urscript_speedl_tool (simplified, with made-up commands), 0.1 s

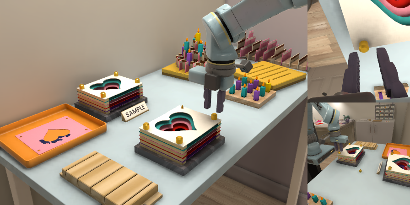R 151 357 733, 0 100 0, -75 0 66, 24. Base. Camera 1264, -1 42 91, 100 2 0

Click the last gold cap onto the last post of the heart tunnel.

speedl(in_tool([-0.039, 0.136, -0.146, 0.00, 0.00, 0.00]), a=5)
rq_move(170)
set_base([0.000, 0.000, 0.00])
